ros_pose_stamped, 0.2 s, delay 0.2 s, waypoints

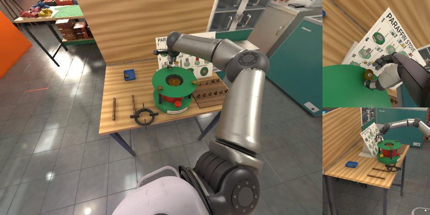R 635 -301 174, -1 -1 -100, 88 -48 -1, 41, tips 12 12 105, 20 65 106, 5 65 105, -9 34 55. Base. Head -22 55. Camera 116 -30 563, 53 -21 -82, -38 -93 0
pose: {position: {x: 0.6353, y: -0.3014, z: 0.1744}, orientation: {x: 0.860, y: 0.511, z: -0.006, w: 0.000}}
gripper: {position: 0.0408}
thumb: {thumb_x: 0.0123, thumb_y: 0.0116, thumb_z: 0.1046}
index: {index_x: 0.0195, index_y: 0.0650, index_z: 0.1056}
middle: {middle_x: 0.0051, middle_y: 0.0649, middle_z: 0.1051}
ring: {ring_x: -0.0087, ring_y: 0.0342, ring_z: 0.0552}
base: {forward: 0.0000, left: 0.0000, turn_left: 0.000}
head: {pan: -0.386, tilt: 0.961}

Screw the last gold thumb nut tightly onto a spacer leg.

pose: {position: {x: 0.6310, y: -0.2982, z: 0.1746}, orientation: {x: 0.830, y: 0.557, z: -0.003, w: 0.004}}
gripper: {position: 0.0221}
thumb: {thumb_x: 0.0206, thumb_y: 0.0214, thumb_z: 0.1035}
index: {index_x: 0.0195, index_y: 0.0651, index_z: 0.1056}
middle: {middle_x: 0.0051, middle_y: 0.0645, middle_z: 0.1051}
ring: {ring_x: -0.0087, ring_y: 0.0342, ring_z: 0.0553}
base: {forward: 0.0001, left: 0.0001, turn_left: 0.000}
head: {pan: -0.368, tilt: 0.957}
